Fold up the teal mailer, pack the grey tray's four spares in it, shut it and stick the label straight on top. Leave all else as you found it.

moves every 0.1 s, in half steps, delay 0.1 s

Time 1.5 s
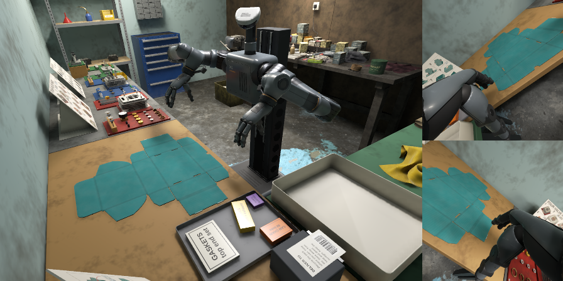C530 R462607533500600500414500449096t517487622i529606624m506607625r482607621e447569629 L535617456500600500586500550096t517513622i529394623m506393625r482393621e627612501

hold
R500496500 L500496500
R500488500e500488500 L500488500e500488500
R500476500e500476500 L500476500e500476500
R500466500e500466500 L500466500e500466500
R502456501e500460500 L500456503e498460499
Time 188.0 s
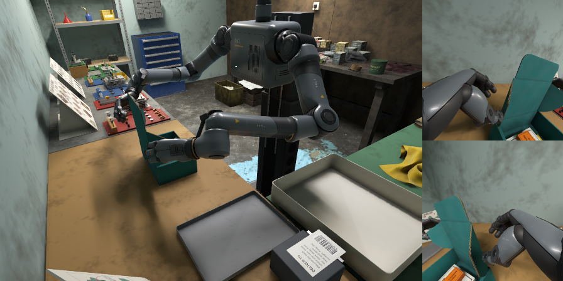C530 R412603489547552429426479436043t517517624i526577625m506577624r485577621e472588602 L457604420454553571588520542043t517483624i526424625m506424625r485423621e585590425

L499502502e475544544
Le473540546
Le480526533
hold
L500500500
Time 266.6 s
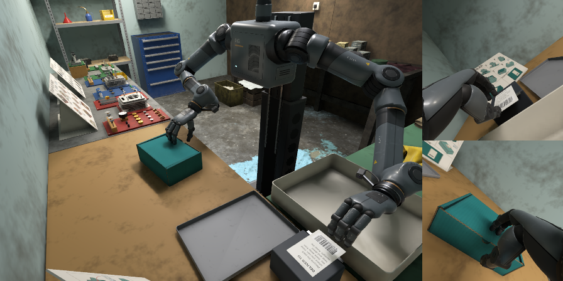C530 R466628476479596483425473439058t517509624i527584625m506585625r484585621e463583585 L572624348447579470568561539024t517473623i525433624m506433624r486433621e640565445

L483520498510500482500
L487518494509500487500t500503500i500497500m500496500r500496500
L488516492505500491500m500498500
L491512495500500500500t500500501i500501500m500501500r500501500
L494508498495500509500t500499500m500501500
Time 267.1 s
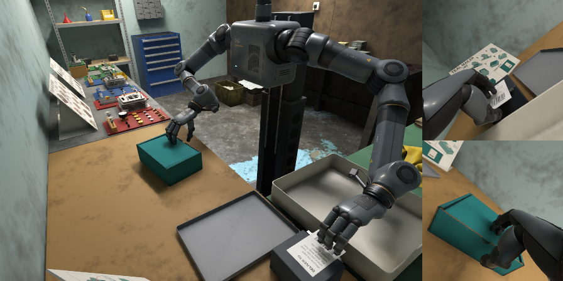C530 R466628476479596483425473439058t517509624i527584625m506585625r484585621e463583585 L568630348458588476576548544034t517478623i526428624m506427624r485427621e638561440

L498508499491500516500t500499500i500501500r500504500
L498502499487500521500t501494499i500502500m500501500
L502498501485500524500t501487497i500506499m500503499r500504500
L503496503485500527500t502477493i499512497m500506498
L503496503487500521500t503473491i499515496m500509498
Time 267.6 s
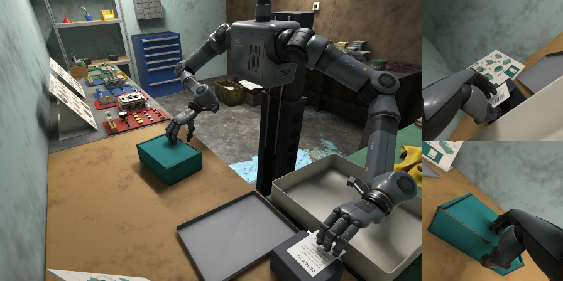C530 R466628476479596483425473439058t517509624i527584625m506585625r484585621e463583585 L567630347445577469567563538026t517473623i526431624m506429624r485431621e636571444

Lt499508502i500497501m500500501
Lt499512505i500495503r500503500
Lt498521507i501493503m500498502r500501500
L498502499502500501500t498515504i500498501
Lt498512502r500499500
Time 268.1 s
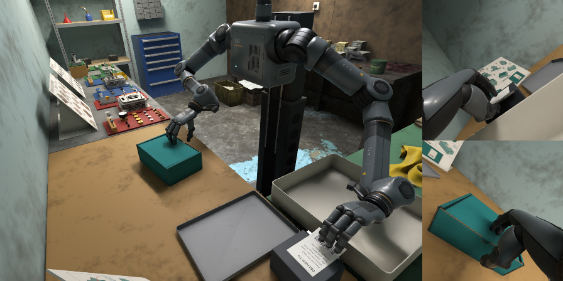C530 R466628476479596483425473439059t517509624i527584625m506585625r484585621e463583585 L567629348438570464561571535019t518469623i525434625m506432624r486434621e635576446

hold
Rm500495500 Lt499496500i499506500m500505500r500505500
Lt499494499r500505500
Lt500494499i499506500m500506500
Li499506500m500506500r500505500
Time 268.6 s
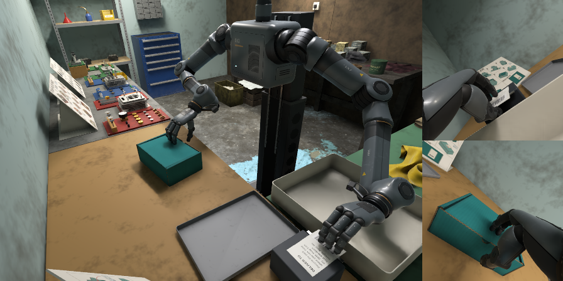C530 R466628476479596483425473439058t517509624i527584625m506585625r484585621e463583585 L567629348438570465561571535021t517475625i525437625m506437625r486437621e634576446

Li499506500m500505500r500505500
Li499507500m500506500
Li499507500m500506500r500505500
Lm500506500r500505500
Lt500495499i500503498m500500499r501508500
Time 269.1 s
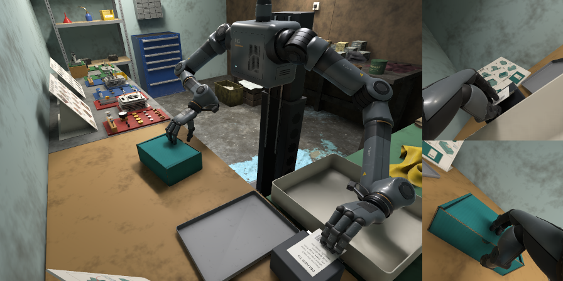C530 R466628476479596483425473439058t517509624i527584625m506585625r484585621e463583585 L567629348438570465561572535010t517472624i524446626m506445625r487443621e635576446

Lt500492498i500503498m500499499
R496492502t500501500i500499500m500497500r500499500 L498494499496500505500
R485462503502498494500 L498480499491500513500t500492499i500504499m500502500r500503500
R472448502504498493500r500496500e478464507 L506466502487500521500t500496500i500504499r500502499
R466464502504496493500t500505500i500497500m500499500 L516452509489500522500r500503499
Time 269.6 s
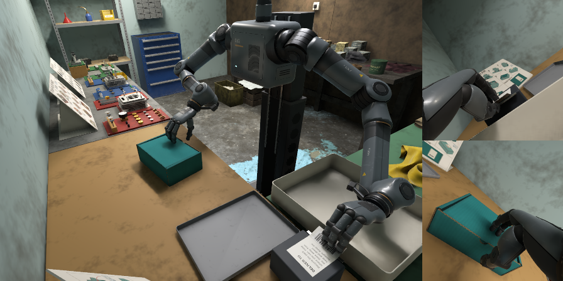C530 R464625476481597484425475439056t517510624i527584625m506582625r484584621e462582586 L567627347435566463557575533001t517465622i524450624m506446624r487451621e634578447

R464482505504496493500t500502500i500498500m500498500r500498500 L528446519490500518500t500497499i500504499m500502499r500501499
R462488507505496491500t500505500i500495500m500496500r500496500 L537440527491500513500t500496499
R461488506505496491500t500504500i500495500m500495500r500495500 L519446543495500509500t500496499i500501500r500496500
R462488504504496493500t500504500i500495500m500495500 L480460560498498506500i500501499
R462490504504498493500t500504500i500495500m500495500r500495500 L450474557503496497500
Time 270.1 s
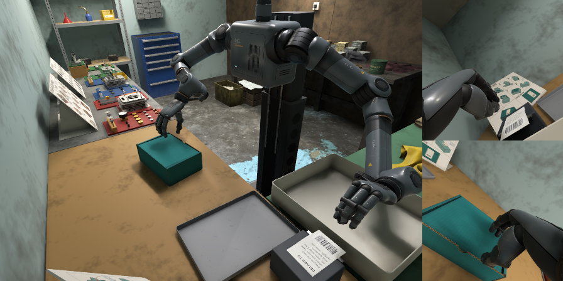C530 R456620477489599487426483435049t517514624i527580625m506579625r484580621e458574590 L573613352426553458546585526000t517464623i524452624m506449624r487453620e640577456

R476496503t500504500i500495500m500496500r500495500 L460486534504498493500
Rt500504500m500497500
R498500499t500500499i500499500m500499500
R501500498t500504499i500497499m500498499
Rt500502500i500499500m500499500 Lt501500500i500501500m500500501r500499500
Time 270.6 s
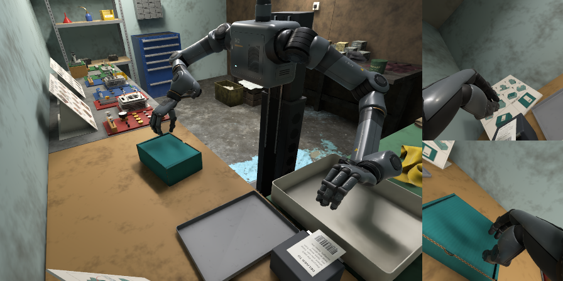C530 R449618478493599489426488434037t517519624i526573625m506572625r485573621e457571591 L566609362428555457547584528000t517463622i524451624m506449623r487449620e643576464

R502500501500498500500t500503500i500498500m500499500 Lt501500500
Rt500505500i500497500m500499500 Lt500499500i500501500
R500500500t500500501i500501500m500501500 Lt500497499i500502499m500501499
Rt500499500 L500500500t500496499m500501499
R493498502501500498500i500502500 L485496508504498493500t500497499
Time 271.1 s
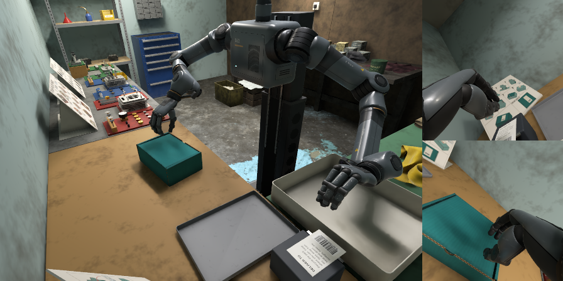C530 R450618478493599489427487433030t517524623i526570624m506571624r485572621e457571591 L566609361428555457547584528000t517463623i524450624m506449624r487448620e643576463

R482496503503498497500t500501500i500499500m500499500r500499500 L462490520509496484500t500499500i500501500r500499500
R472492505504498495500t500502500i500499500m500499500r500497500 L440486530511496475500i500501500
R464490505504498493500t500506500i500498500r500495500 L424486535514496472500
R461490506505496491500t500502500i500498500m500497500r500497500 L418486537515496471500t501497499i500502499
R461490506505496491500t500504500i500496500m500495500r500496500 L418486540515496471500
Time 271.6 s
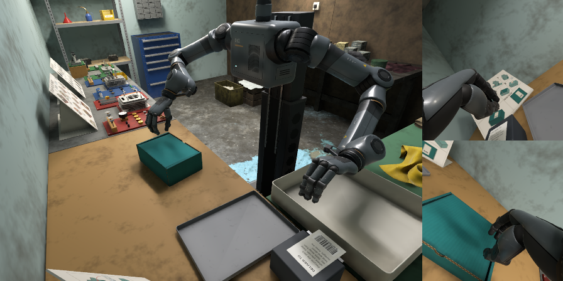C530 R444617479497600492427492432030t517524623i526571625m506571624r485570621e455568592 L554607367439569460559572536000t517463623i524450624m506450623r487447620e646571464

R462490504504496493500t500503500i500496500r500495500 L418488543512496474500
R461492506504496493500i500496500m500495500 L418488545510496477500t501500500i500501500m500500501r500499500
R461490503504496493500t500503500i500496500m500495500r500495500 L418490548509496481500
R462490504505496491500t500503500i500496500m500495500r500495500 L420490552507496482500
R462490504505498491500t500504500i500496500m500495500r500495500 L419492557506496487500t500497499i500502499m500501499
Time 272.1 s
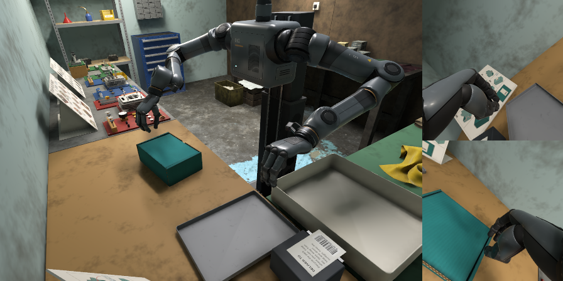C530 R435614480504600496429500429021t517529623i525566625m506565624r486564621e453562592 L534605378458584467572554545000t517462623i524450624m506450624r487447620e644564453

R462490504504498493500t500504500i500495500m500495500 L419494562502496491500t500496499i500503499
R473492503502498494500t500504500i500495500 L421496567t500497499i500502499e456540465
Rt500502500i500498500m500501500 L423496571497498500500t500499500i500501499m500499500r500499500e452548469
R499500502t500504499i500498499m500499499e497492500 L424498575496498505500e448562481
Rt499502500i500499500m500499500 L427500577495498509500i500501500e440572496
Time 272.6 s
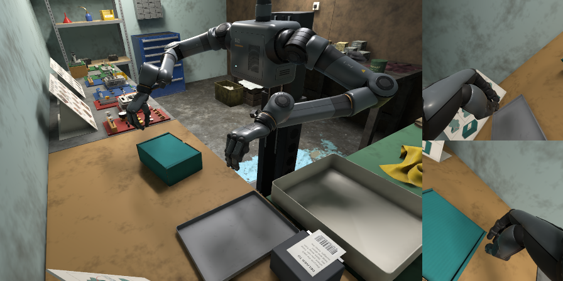C530 R426612481511599499431507428008t517534623i525559625m506559624r486558621e452559590 L511603397467588467574546548000t517462622i524450624m506451623r487446620e634573442

Rt500502500i500498500 L428500580492498512500i500501500e440576509
Rt500504499i500497500m500499500 L429500582491498513500t501496499i500503499m500501500
Rt500499500i500500501 L432502584490500518500
R500500500t500499500i500501500 L434504585489500522500t501497499i500502499
Ri500501500 L437504585487500524500t501500500i500501500m500499500e442562548
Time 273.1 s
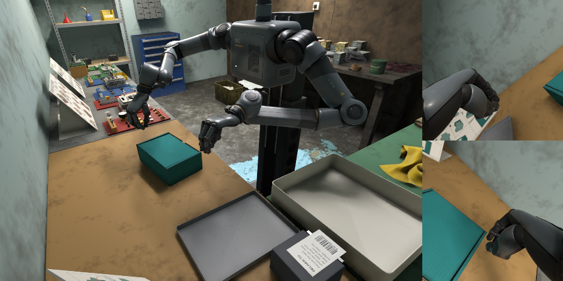C530 R426612481511599499431507428003t517538623i524556624m506558624r486558621e452557590 L493603417459582460568556547000t517462623i524450624m506450624r487446620e617594446

L437504585486500522500e442550542
L437506585486500525500e442542542
L437506588485500527500e442534540
L438506587485500527500t500496499i500503499m500501500e438528531
L438504587485500527500e432524523
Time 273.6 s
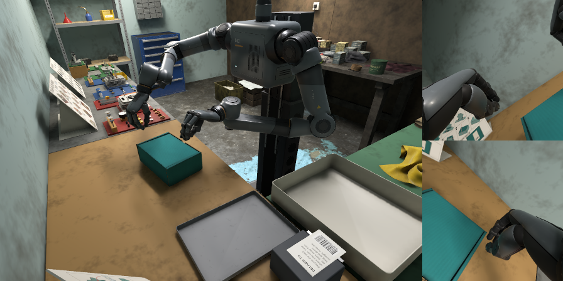C530 R426612481511599499431507428005t517536623i524558625m506557624r486558621e452557590 L473603442441563449550577538000t517463623i524450624m506450624r487446620e600608458

L434502583490500521500t500499499i500501499
L427498575t501500500
L445496551499500502500
L479498521i500501500
Lt501496499i500502499
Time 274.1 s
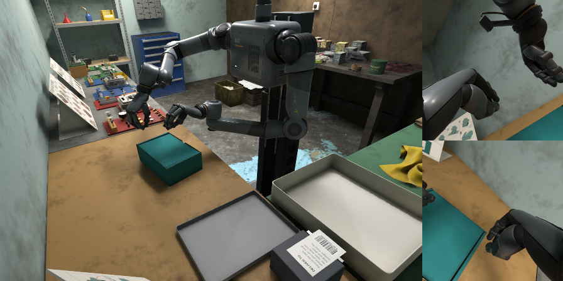C530 R426612481511599499431507428005t517536623i524558625m506557624r486558621e452557590 L455603463434550444538587532000t517463623i524450624m506450624r487446620e580613467

L503500497
Lt500497499i500502499
Lt500499500i500501500
hold
R499502502
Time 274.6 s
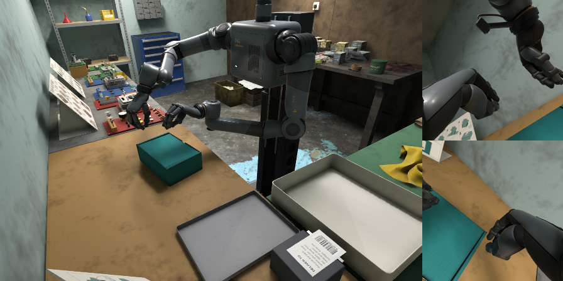C530 R426612481511599499431507428005t517536623i524558625m506557624r486558621e452557590 L455603463434550444538587532000t517462622i524450624m506450624r487446620e580613467

L501500498
R500500500
hold
hold
L529500470507500495500
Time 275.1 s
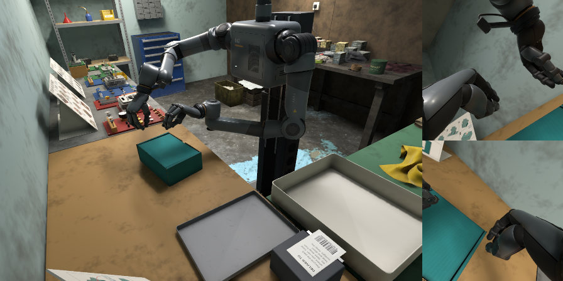C530 R426613481511599499431507428005t517536623i524558625m506557624r486558621e452558590 L455603463434550444538587532000t517462623i524450624m506450624r487446620e580613467

L561498439511502491500
L573496428512504492500
L573496428512504492500r500499500
L570498428511504491500t501500500i500499500m500498501
L569498430511504491500t500501500i500496500m500495500r500498500e584460467
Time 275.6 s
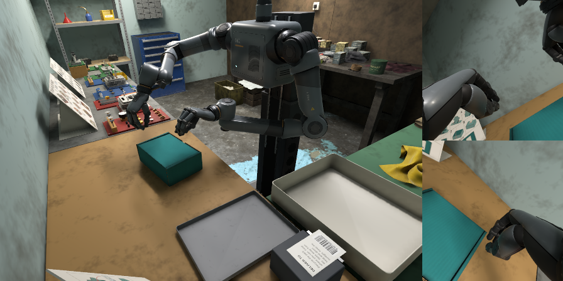C530 R426612481511599499431507428005t517536623i524558625m506557624r486558621e452558591 L469603449436559451545581539000t517462623i524450624m506450624r487445620e597610462

L572498430509502492500t500502501i501491502m500492501r500497501e583452466
L574500430509502492500i501494500
L574500430509504492500t500502501i500495500m500495501r500497500
L573500431508504494500r500498500
L573500431507502495500t500501500i500498500m500498500e576432492
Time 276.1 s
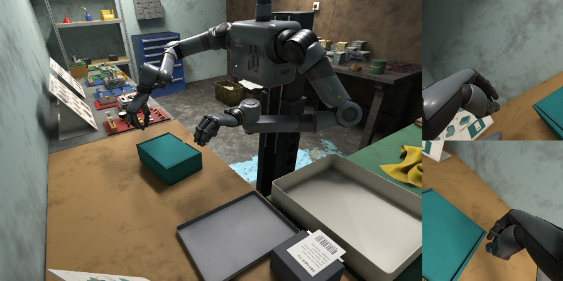C530 R426613481511599499431507428005t517536623i524558625m506557624r486558621e452557590 L491603428439569461554572544006t517465624i524442625m506442625r486442621e620596454

L575500432507502495500t500502500i500498500r500498500e570432502
L576502431504502495500r500499500e564438518
L579504431504502495500t500502500m500498500r500498500
L579506431504502495500i500499500r500499500
L580506432503502497500t500501500i500499500r500499500
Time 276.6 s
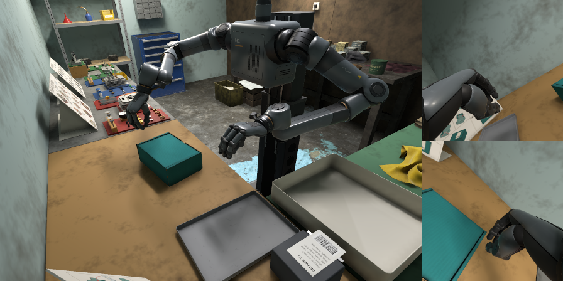C530 R426613481511599499431507428005t517536623i524558625m506557624r486558621e452557591 L512604409442574467558567546010t517467624i525440625m506440625r486439621e639579456

L580506432500502497500t500501500i500499500r500499500
L582506433498502499500t500502500i500498500m500499500
L582508433498502499500t500501500r500499500
L583508435498502499500t500501500m500498500r500499500
L583508435497504500500t500501500r500499500e490522523
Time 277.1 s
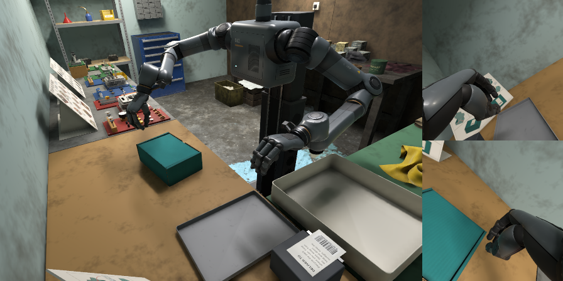C530 R426613481511599499431507428005t517536623i524558625m506557624r486558621e452557590 L534606391442575468561566545014t516468624i525438625m506438625r486438621e643580472

L583508435t500502500i500499500r500498500e487522512
L583510435497502500500
L585510436494502500500i500498500m500499500
L585510436494502500500r500499500
L585510436494502500500t500501500m500498500r500499500
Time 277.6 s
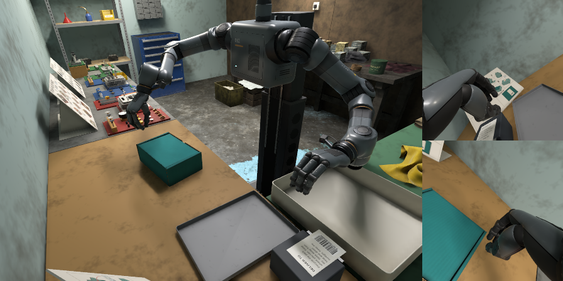C530 R426613481511599499431507428005t517536623i524558625m506557624r486558621e452557590 L557608372441573467562568540017t516470624i525436625m506436625r486436621e640585474

L583512435494502500500i500499500r500499500
L576518436496502499500t500502500i500499500r500498500
L550532440500502494500m500499500r500499500
L520546446504500490500i500498500m500499500r500498500
L490556460505500488500t501501500i500499500r500499500
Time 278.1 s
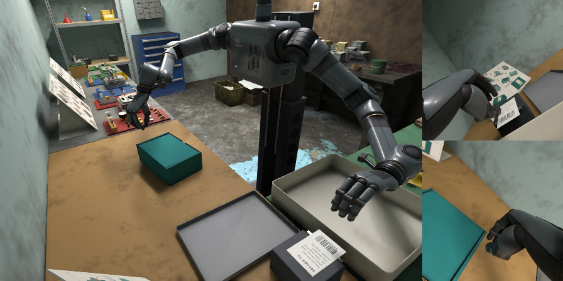C530 R426612481511599499431507428005t517536623i524558625m506557624r486558621e452557590 L576614355441574467564568537021t516472624i525435625m506435625r486434621e637585463

L473556474506500490500
L478534489
L491510498
hold
hold
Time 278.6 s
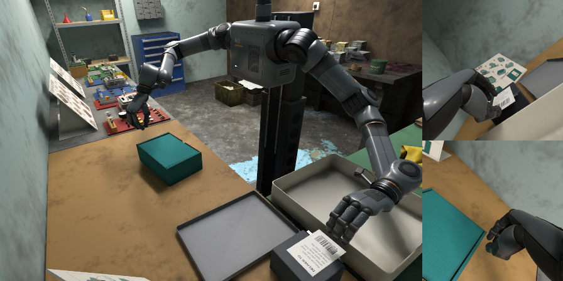C530 R426613481511599499431507428005t517536623i524558625m506557624r486558621e452557591 L572624350445578469567563539022t517473624i525434625m506434625r486433621e632586455

hold
hold
L492508493505500491500t500503500i500497500m500497500r500497500e499494489
L484516488510500482500t500502500i500498500m500498500r500498500
L481518489510500482500t500505500i500495500m500495500r500495500
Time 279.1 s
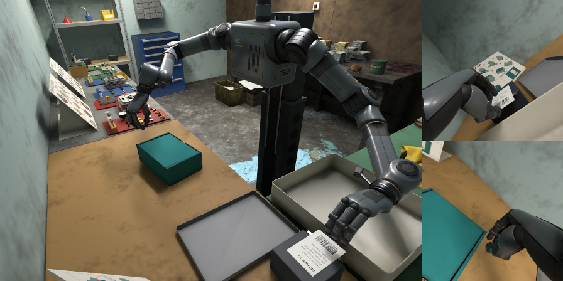C530 R426613481511599499431507428005t517536623i524558625m506557624r486558621e452558590 L571625349449581471570559540025t517474624i525432625m506433625r486432621e632586454

L488518492509500484500t500501500i500499500m500498500r500499500
L490516494505500488500t500504500i500496500m500496500r500496500
L491514495502500494500t500501500i500499500m500499500r500499500
L493510496499500504500
L496508499494500513500t500498500i500502500m500502500r500503500
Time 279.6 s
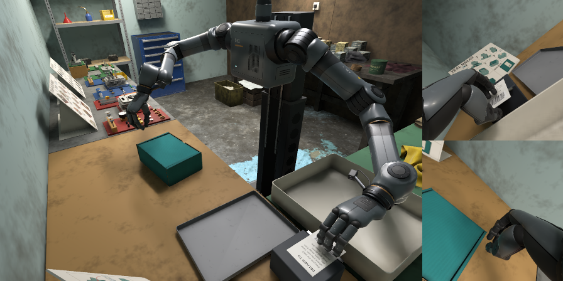C530 R426613481511599499431507428005t517536623i524558625m506557624r486558621e452558590 L568629348458587476576549543033t517478624i526429625m506428625r485428621e632582448

L499504502487500521500t500494499m500502499
L502500501483500525500t500491498i500504499m500503499r500505500
L503498503482500530500t501489498i500505499m500503499
L503496503485500529500i500505499
L503498503490500518500m500502500
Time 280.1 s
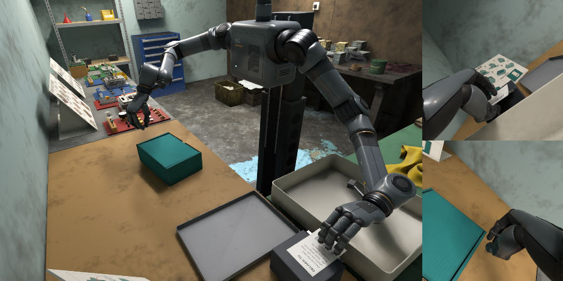C530 R426613481511599499431507428005t517536623i524558625m506557624r486558621e452558590 L567629347439572466562570535018t518468622i525433624m506432624r486433621e625592453

Lt499506502i500497501m500499501
L500500500t499508502i500498501m500501501
Lt499503502i500500501m500502501r500503500
Lt500496500i500504500m500505500r500505500
Li500505500m500506500r500505500
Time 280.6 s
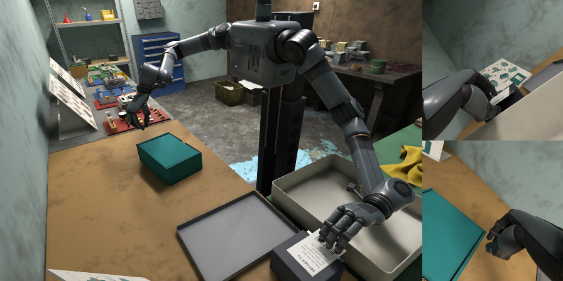C530 R426613481511599499431507428005t517536623i524558625m506557624r486558621e452558590 L567629347436567463559574533020t517471624i525434625m506434625r486435621e622595454

Lt500494500i499505500m500506500r500505500
Lt500496500i500505500m500506500r500505500
Lt500496500i500505500m500506500r500505500
Lt500495500i499505500m500506500r501506500
Lt500495500i499505500m500506500r501506500
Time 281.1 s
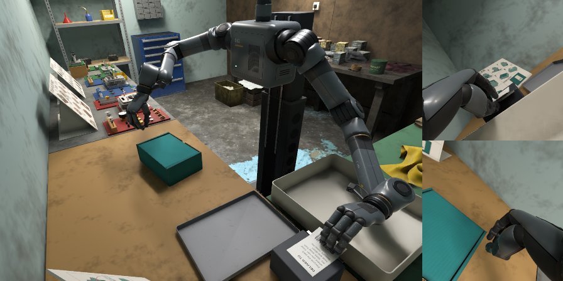C530 R426613481511599499431507428005t517536623i524558625m506557624r486558621e452558590 L567629347436567463559574533006t517464624i525441625m506442625r486442621e622595454

Lt500495500i499506500m500501499
Lt500499500i500503500m500503499r500504500
Lt501495498i500502499m500504498r500502499
Lt501491496i500504497m500505498r500504498
Lt501488495i500505497
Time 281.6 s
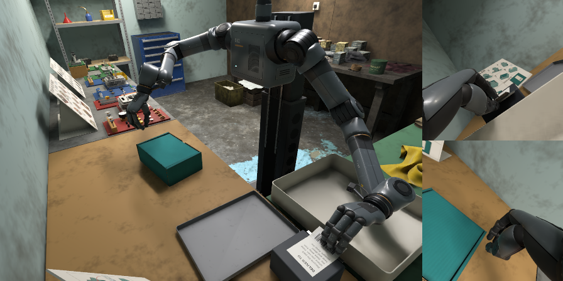C530 R426613481511599499431507428005t517536623i524558625m506557624r486558621e452558590 L567629347436567463559574533000t517461624i524445625m506445625r487447622e622595454

Lt501489496r500503499
Lr500502499
Lm500505498
Lr500503499
L500500500
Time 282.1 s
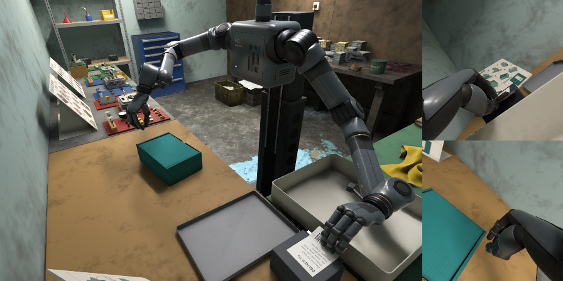C530 R426613481511599499431507428005t517536623i524558625m506557624r486558621e452558591 L567629347436567463559574533000t517460623i524445624m506445625r487447621e622595453

L497494497500500503500
L493486496498500506500
L490480494498500506500
L488476492498500506500
L487474494496500507500
